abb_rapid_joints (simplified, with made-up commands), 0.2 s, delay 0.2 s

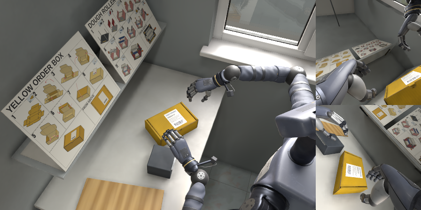R joints 65 67 -62 114 74 -49 6, 552 -229 167, 22 8 -97, 75 63 22, 50, tips 15 15 124, 21 79 125, 4 80 126, -12 80 122, -28 82 109. L joints 29 36 -64 123 -54 -50 86, 526 27 154, 84 -31 -44, -41 16 -90, 50, tips 15 -14 124, 21 -79 125, 4 -79 125, -12 -80 121, -28 -82 109. Torso joints 695. Base. Camera 117 689 1286, 38 -53 -76, -81 -59 0
T_ROB_R: MoveAbsJ [65.2,66.8,-62.0,113.9,74.2,-49.2,5.7], v10, fine, tool0;
T_ROB_R: g_MoveTo 49.8;
T_ROB_R: Set_thumb [15.0,14.6,124.3];
T_ROB_R: Set_index [21.0,79.1,125.4];
T_ROB_R: Set_middle [4.1,79.8,125.8];
T_ROB_R: Set_ring [-12.2,79.9,121.8];
T_ROB_R: Set_little [-27.7,82.0,108.8];
T_ROB_L: MoveAbsJ [29.1,36.2,-64.4,123.3,-53.8,-49.8,85.9], v10, fine, tool0;
T_ROB_L: g_MoveTo 49.7;
T_ROB_L: Set_thumb [14.9,-14.3,123.8];
T_ROB_L: Set_index [21.0,-78.8,125.2];
T_ROB_L: Set_middle [3.7,-79.3,125.1];
T_ROB_L: Set_ring [-12.4,-79.7,121.4];
T_ROB_L: Set_little [-27.6,-81.5,109.0];
Set_torso [695.2];
Set_base [0.0,0.0,0.0];

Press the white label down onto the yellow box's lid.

Stop;
